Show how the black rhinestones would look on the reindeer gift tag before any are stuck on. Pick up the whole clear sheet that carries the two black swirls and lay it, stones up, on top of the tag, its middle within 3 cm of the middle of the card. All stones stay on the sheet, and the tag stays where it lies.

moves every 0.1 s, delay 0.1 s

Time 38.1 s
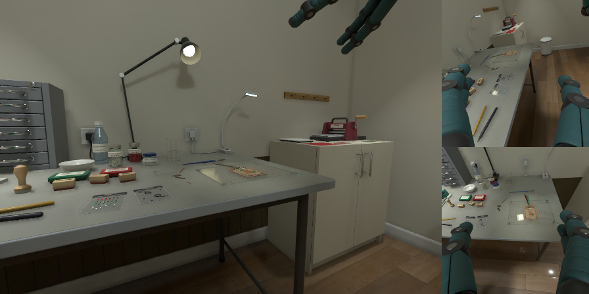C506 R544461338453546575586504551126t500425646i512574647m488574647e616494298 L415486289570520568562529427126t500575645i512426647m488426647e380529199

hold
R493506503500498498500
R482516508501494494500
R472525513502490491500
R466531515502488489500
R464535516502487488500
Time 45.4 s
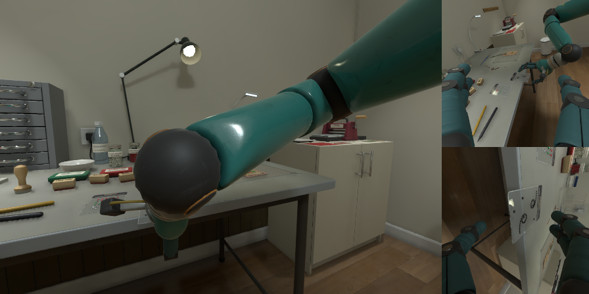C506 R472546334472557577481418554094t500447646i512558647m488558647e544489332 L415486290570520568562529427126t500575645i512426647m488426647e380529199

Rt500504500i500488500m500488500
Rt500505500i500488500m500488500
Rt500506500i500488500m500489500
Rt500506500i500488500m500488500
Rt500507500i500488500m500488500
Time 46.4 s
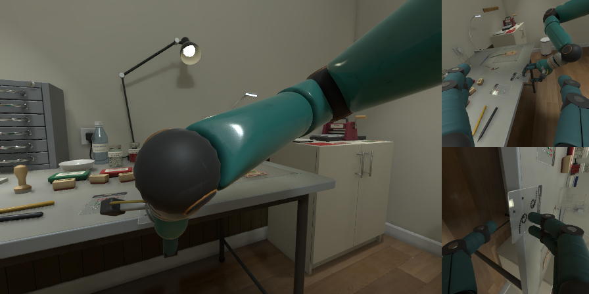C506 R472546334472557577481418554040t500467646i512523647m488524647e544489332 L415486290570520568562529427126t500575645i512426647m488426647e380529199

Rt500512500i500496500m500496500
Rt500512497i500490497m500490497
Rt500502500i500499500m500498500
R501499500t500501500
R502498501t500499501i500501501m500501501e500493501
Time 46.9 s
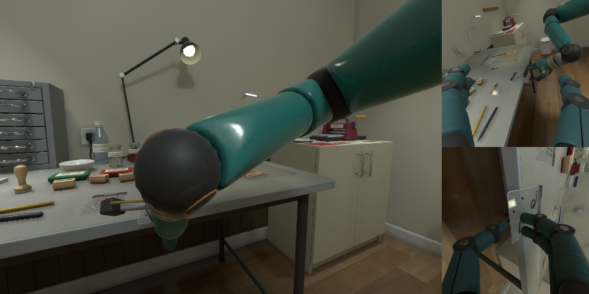C506 R472546334472557577481418554018t500481645i512516646m488515646e544489332 L415486290570520568562529427126t500575645i512426647m488426647e380529199

R502498501t500504500i500496500m500496500e499492501
Rt500504500m500495500
Rt500504500i500495500m500495500
Rt500504500i500496500m500495500
Rt500504500i500496500m500495500
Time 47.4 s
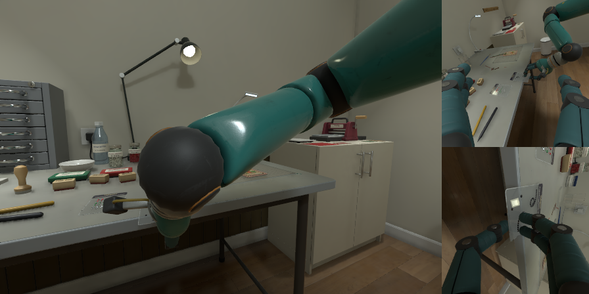C506 R472546334472557577481418554010t500485645i512512647m488511647e544487333 L415486290570520568562529427126t500575645i512426647m488426647e380529199

Rt500504500i500501500m500498500
R500501500t500501500i500499500m500498499
Rt500503498i500496498m500495497
Rt500506497i500493497m500492496
Ri500493497m500493497
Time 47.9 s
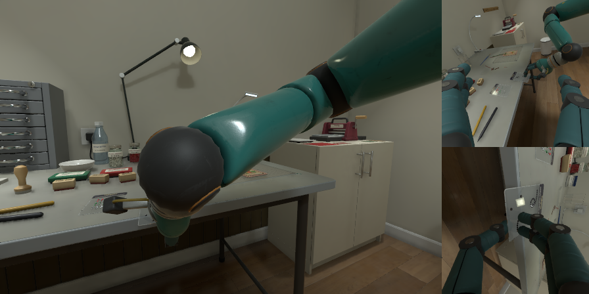C506 R472545334472557577481418554005t500488644i512511646m488510646e544487333 L415486290570520568562529427126t500575645i512426647m488426647e380529199

R500494501i500493498m500493498e498491501
R499484503e497477503
R498472506e500470503
R498464507t500505498i500498499
R499461510
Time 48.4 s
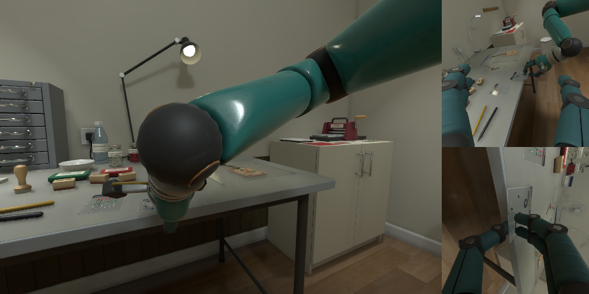C506 R472534336472557577481418554000t500490644i512506645m488506645e544476334 L415486289570520568562529427126t500575645i512426647m488426647e380529199

R501461513i500498500
R508467522500499500500
R516475531500498500500t500503499i500497499m500496499
R523485539500497500500i500496498
R527494543501497500500
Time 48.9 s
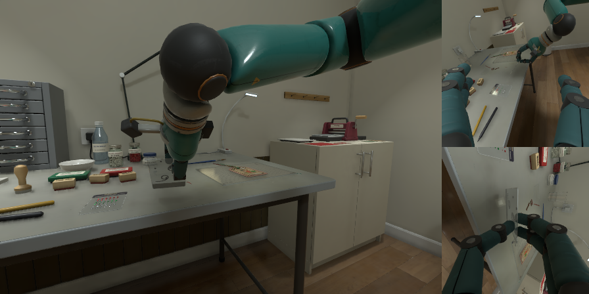C506 R476519348471558576480418554000t500491643i512507645m488506646e562464332 L415486290570520568562529427126t500575645i512426647m488426647e380529199

R529499544501497500500t500504499i500497499
R529500543500496500500m500496498
R529500543500496500500
R530500545500497500500i500496499m500495498
R529500544500497500500
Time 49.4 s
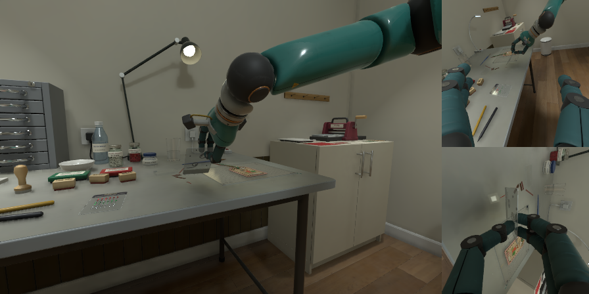C506 R492518372466557574476418552000t500491644i512507645m488506646e584461325 L415486290570520568562529427126t500575645i512426647m488426647e380529199

R529500543500497500500
R530500544500497500500t500505498i500496498
R529501543500497500500
R529501543500497500500
R528502543500497500500e502497498
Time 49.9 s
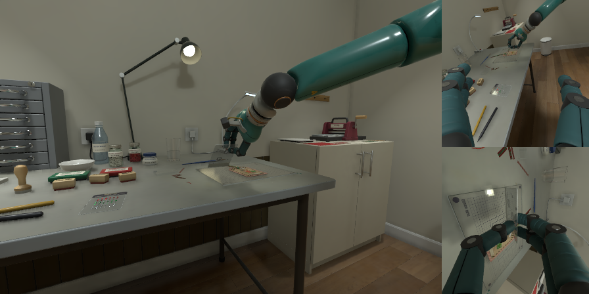C506 R508519396462558572473418551000t500491644i512506645m488505646e593461320 L415486290570520568562529427126t500575645i512426647m488426647e380529199

R528504543501497500500e497496501
R526507540500497500500e492499505
R523507534500498500500e491501506
R518506528e490498505
R510503516e492498504
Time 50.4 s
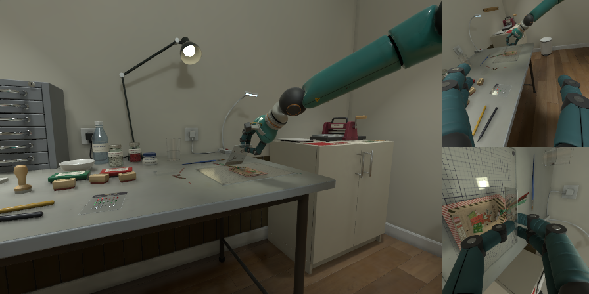C506 R522522418458558570471418549000t500491644i512506645m488505646e589460322 L415485290570520568562529427126t500575645i512426647m488426647e380529199

R505501507
R501501501500500500500
hold
hold
R501503499
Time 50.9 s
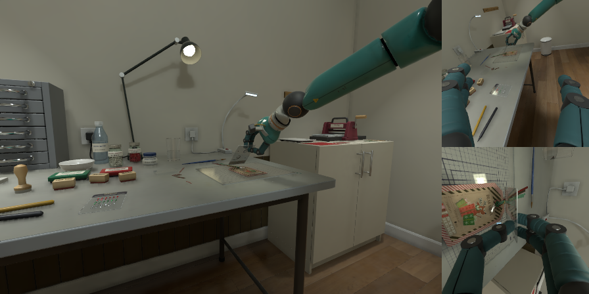C506 R524522420458557570471418549000t500491644i512506645m488505646e588459322 L415485290570520568562529427126t500575645i512426647m488426647e380528200

R504507497
R505508496
R503507495t500504499
R502504496t500502499i500498499m500498499
R501501499t500499500i500501500m500501500
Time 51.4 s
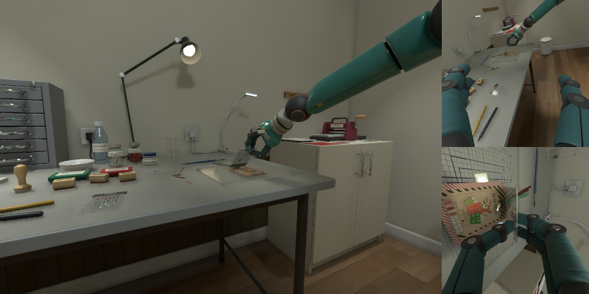C506 R525525418458557570471418549000t500491644i512506645m488505646e590461322 L415485290570520568562529427126t500575645i512426647m488426647e380528200

Rt500498500i500502500m500502500
Rt500497500i500503500m500503500
Rt500496500i500504500m500504500
Ri500505500m500505500
Rm500505500
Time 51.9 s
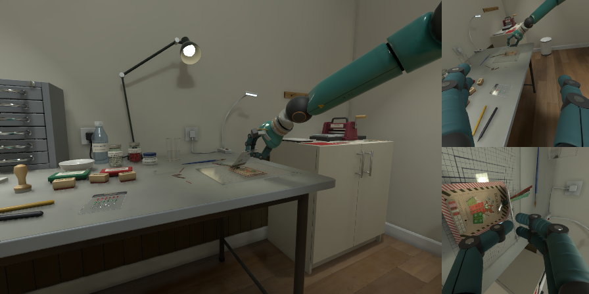C506 R525525418458557570471418549005t500487644i512510646m488509646e590461322 L415485290570520568562529427126t500575645i512426647m488426647e380528200

Rt500499501i500504501m500504501
Rt500498501m500503501
hold
hold
R500500500498500499500t500498500i500502500m500502500
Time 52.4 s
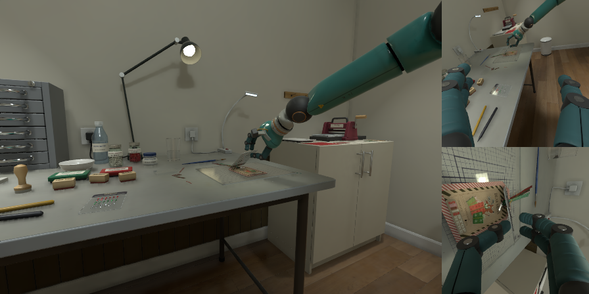C506 R525525418458557570471418549012t500485645i512514646m488514647e590461322 L415485290570520568562529427126t500575645i512426647m488426647e380529200

R500500500496500498500t500495500i500505500m500505500
R500499501495500497500t500490500i500510500m500510500
R500500501495500496500t500496500i500504500m500504500
R500502501494500496500t500491500i500510500m500510500e491493503
R500504500493500496500t500496500i500505500m500505500
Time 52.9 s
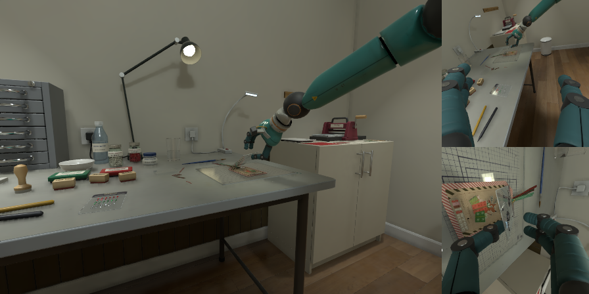C506 R526526418462566565466425556029t500476645i512522646m488522647e586457323 L415485290570520568562529427126t500575645i512426647m488426647e380528199

R499506501492500495500t500489500i500512500m500512500
R500508501492500495500t500497500i500504500m500504500
R499507501492500496500t500490500i500510500m500510500
R500507501492500495500t500496500i500504500m500504500
R498507501493500495500t500489500i500511500m500511500
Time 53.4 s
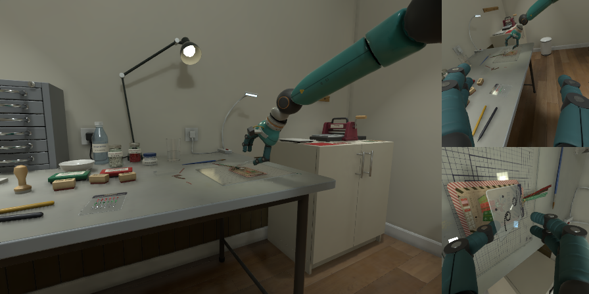C506 R525530418468578554460437567052t500465645i512534647m488534647e580459326 L415486289570520568562529427126t500575645i512426647m488426647e380529199

R498507501494500496500t500497500i500504500m500504500e493514506
R498506501495500497500t500493500i500508500m500508500e499522505
R502505501496500498500e501523502 Le500501501
R503502499497500498500i500504500e502515501
R504501496498501498500t500498500
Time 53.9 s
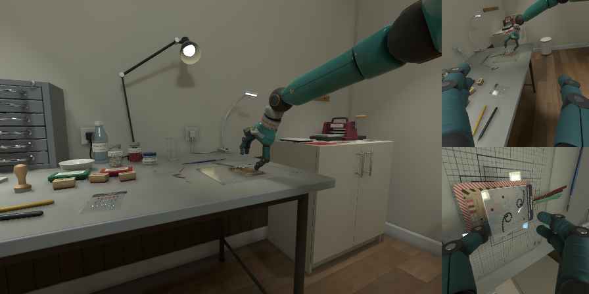C506 R525533418472584547457445572068t500457645i512542647m488542647e579467328 L415485290570520568562529427126t500575645i512426647m488426647e380528200

R504500492
R506496489500500500500
R509489485
R512481480t500496500i500504500m500504500
R515474475499500500500t500490500i500510500m500510500
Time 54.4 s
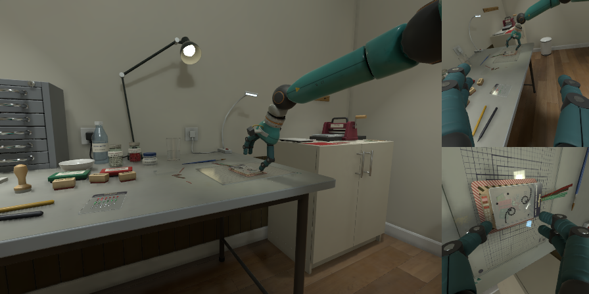C506 R529530412473585546457447573070t500456645i512543647m488543647e587463324 L415485290570520568562529427126t500575645i512426647m488426647e380529200

R516469473
R516467472498500499500
R515469474
R513473478498499499500
R510479483
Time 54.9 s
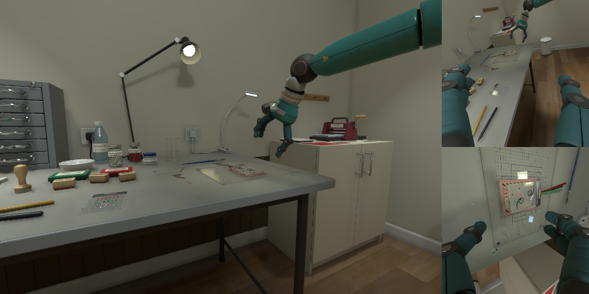C506 R537513398474586544456449574089t500446645i512552647m488553647e600456313 L415485290570520568562529427126t500575645i512426647m488426647e380529200

R506489491
R502497498499500500500
hold
hold
hold
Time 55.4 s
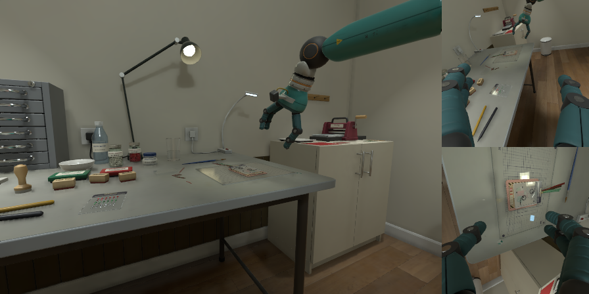C506 R540509395474587543455450574089t500446645i512552647m488553647e602455311 L415485290570520568562529427126t500575645i512426647m488426647e380529200

hold
hold
hold
hold
hold
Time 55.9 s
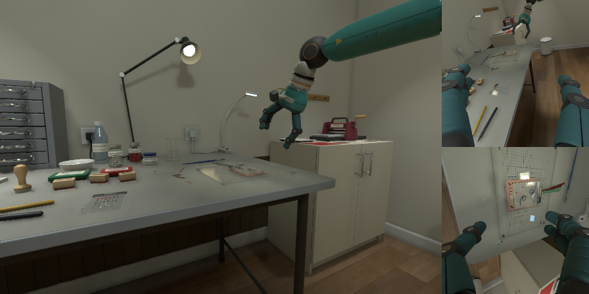C506 R539509395474587543455450574089t500446645i512552647m488553647e602455311 L415485290570520568562529427126t500575645i512426647m488426647e380529200

hold
hold
hold
hold
hold
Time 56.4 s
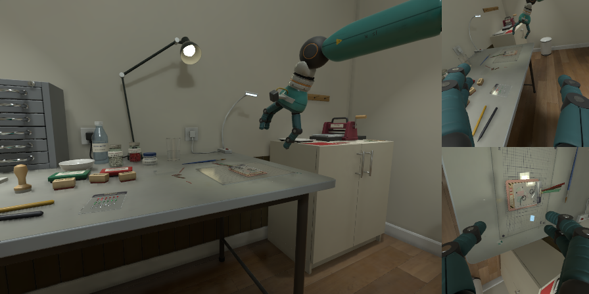C506 R539509395474587543455450574089t500446645i512552647m488553647e602455311 L415485290570520568562529427126t500575645i512426647m488426647e380529200

done
